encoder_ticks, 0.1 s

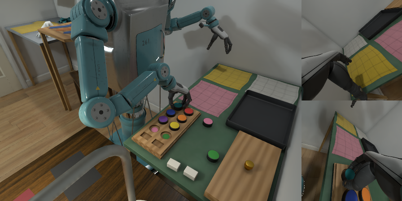R joints 34 35 -73 131 15 -71 35, 311 -32 36, 1 0 -100, 67 74 0, 35, tips 16 20 124, 21 70 125, 4 70 125. L joints -24 40 45 130 58 -78 0, 333 460 144, 0 0 -100, -100 0 0, 96, tips 15 12 123, 21 -106 124, 4 -106 125. Torso joints 291. Base. Camera 554 -647 552, -43 67 -60, 84 54 -1
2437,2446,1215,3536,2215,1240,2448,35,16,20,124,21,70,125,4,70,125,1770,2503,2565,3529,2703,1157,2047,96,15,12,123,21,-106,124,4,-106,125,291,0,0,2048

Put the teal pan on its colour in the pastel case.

2437,2447,1215,3535,2215,1241,2448,34,16,19,124,21,71,125,4,71,125,1770,2503,2565,3529,2703,1157,2047,96,15,12,123,21,-106,124,4,-106,125,291,0,0,2048
